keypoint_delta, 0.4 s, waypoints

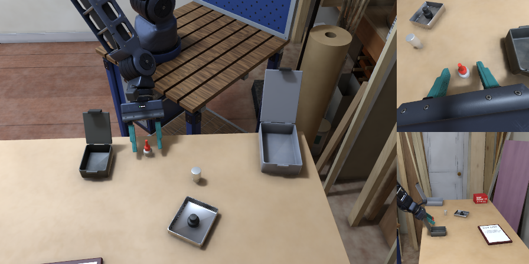R -137 690 608, 13 66 -74, -99 0 -17, 56. Camera 718, 0 72 69, 100 0 0

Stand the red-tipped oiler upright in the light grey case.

R501507495464501493537501505
